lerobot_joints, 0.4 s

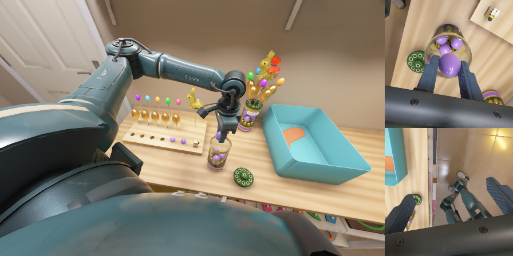R joints 154 57 -132 90 -59 106 -111, 409 -377 485, -1 0 -100, -70 -72 1, 110. L joints 98 42 -102 112 -87 82 19, 416 156 226, 0 1 -100, 77 64 1, 30. Torso joints 432. Base. Head 37 46. Camera 94 49 601, 56 42 -72, 60 -80 0
{"right_j1.pos": 153.9, "right_j2.pos": 56.8, "right_j3.pos": -132.4, "right_j4.pos": 89.7, "right_j5.pos": -59.5, "right_j6.pos": 105.5, "right_j7.pos": -111.3, "right_grip.pos": 100, "left_j1.pos": 97.7, "left_j2.pos": 42.5, "left_j3.pos": -101.7, "left_j4.pos": 112.1, "left_j5.pos": -87.3, "left_j6.pos": 82.4, "left_j7.pos": 18.5, "left_grip.pos": 28, "t1.pos": 431.9, "forward.pos": 0.0, "left.pos": 0.0, "turn_left.pos": 0.0, "pan.pos": 37.0, "tilt.pos": 45.9}

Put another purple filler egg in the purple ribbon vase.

{"right_j1.pos": 153.9, "right_j2.pos": 56.8, "right_j3.pos": -132.4, "right_j4.pos": 89.7, "right_j5.pos": -59.5, "right_j6.pos": 105.5, "right_j7.pos": -111.3, "right_grip.pos": 100, "left_j1.pos": 94.7, "left_j2.pos": 42.4, "left_j3.pos": -103.2, "left_j4.pos": 111.8, "left_j5.pos": -90.6, "left_j6.pos": 79.9, "left_j7.pos": 18.7, "left_grip.pos": 24, "t1.pos": 431.9, "forward.pos": 0.0, "left.pos": -0.1, "turn_left.pos": 0.0, "pan.pos": 37.0, "tilt.pos": 45.9}
